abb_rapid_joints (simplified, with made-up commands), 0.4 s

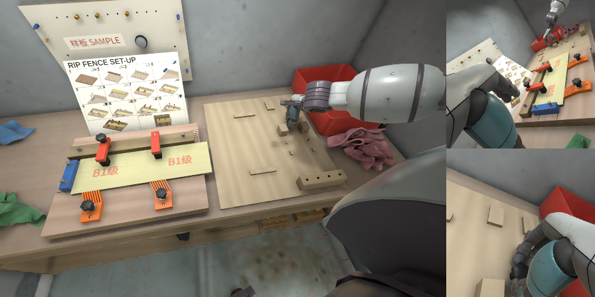R joints 54 88 -68 115 32 -57 91, 540 -572 43, 0 0 -100, 78 -63 0, 24, tips 22 36 153, 33 80 154, 9 80 154. L joints 84 77 -74 79 144 -74 -87, 636 511 241, 9 -33 -94, -22 91 -35, 119, tips 21 14 152, 30 -130 154, 6 -130 154. Torso joints 528. Base. Head -27 54. Camera 144 -34 654, 53 -27 -81, -46 -89 0
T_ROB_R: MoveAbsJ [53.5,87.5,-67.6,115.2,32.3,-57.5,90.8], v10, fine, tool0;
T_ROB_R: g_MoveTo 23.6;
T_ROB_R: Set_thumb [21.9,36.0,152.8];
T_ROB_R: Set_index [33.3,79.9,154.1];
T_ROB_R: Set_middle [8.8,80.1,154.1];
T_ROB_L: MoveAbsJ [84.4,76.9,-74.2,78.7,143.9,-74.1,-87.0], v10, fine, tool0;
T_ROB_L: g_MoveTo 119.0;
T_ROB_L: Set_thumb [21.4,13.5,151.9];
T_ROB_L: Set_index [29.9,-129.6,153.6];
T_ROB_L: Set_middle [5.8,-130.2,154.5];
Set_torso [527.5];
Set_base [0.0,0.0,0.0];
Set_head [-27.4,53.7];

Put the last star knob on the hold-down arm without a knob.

T_ROB_R: MoveAbsJ [55.2,89.6,-65.0,118.3,36.3,-59.1,86.2], v150, fine, tool0;
T_ROB_R: g_MoveTo 8.8;
T_ROB_R: Set_thumb [22.1,47.7,149.7];
T_ROB_R: Set_index [32.5,74.2,152.8];
T_ROB_R: Set_middle [8.7,74.1,152.1];
T_ROB_L: MoveAbsJ [84.4,76.9,-74.2,78.6,143.9,-74.2,-87.1], v10, fine, tool0;
T_ROB_L: Set_middle [5.8,-130.1,154.5];
Set_head [-27.3,53.7];
